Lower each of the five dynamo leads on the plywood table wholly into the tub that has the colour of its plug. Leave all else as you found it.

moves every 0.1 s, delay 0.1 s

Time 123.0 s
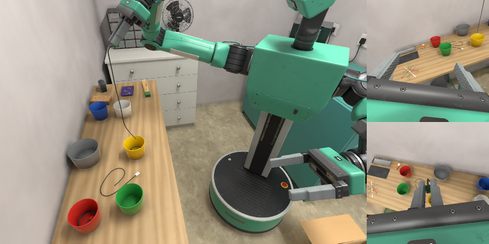C540 R448550400442571460444500583011e467573491 L552593315404527501511537592110e667646324

R502500450499491501500
R502499450499492501500
R503499452499492501500
R503499452500491501500
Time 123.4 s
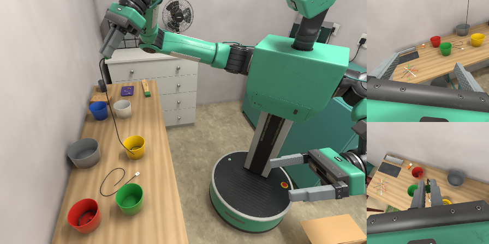C540 R448550379447571453434500575011e467571477 L552593314404527501511537592110e667646324

R502499455500492501500
R502499459499493500500
R502499465499494500500
R502499470499494500500
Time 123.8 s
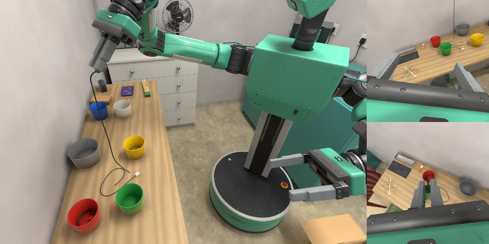C540 R449550360453571447426500567011e469569463 L552593314404527501511537592110e667646324

R502499476500495501500
R502500479500496501500
R506508482501497499500
R510519485502498498500
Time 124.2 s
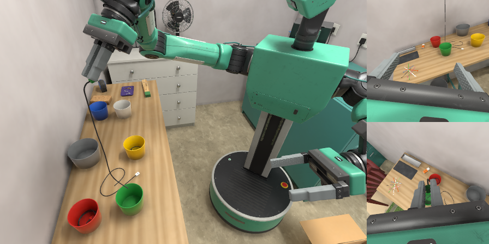C540 R449551349456571445421500562011e471568454 L552593314404527501511537592110e667646324

R509533487503499497500
R506541488504500497500
R506542485504500497500
R510539482504500497500e502512487
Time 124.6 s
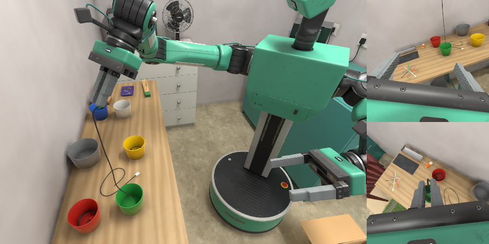C540 R452566343460575448421500561011e471573451 L552593314404527501511537592110e667646324

R515536492504500497500
R519535504503500497500
R518535504503500497500
R515535496504500497500
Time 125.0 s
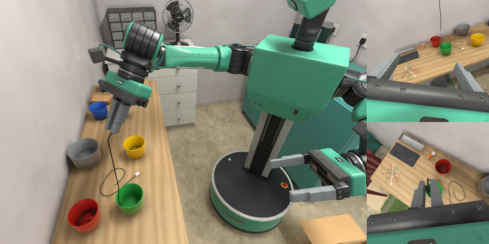C540 R458582340463579452421500561011e470579449 L552593314404527501511537592110e667646324

R507536489504500497500
R499535488504500497500
R495532493504500497500
R495528498503500498500
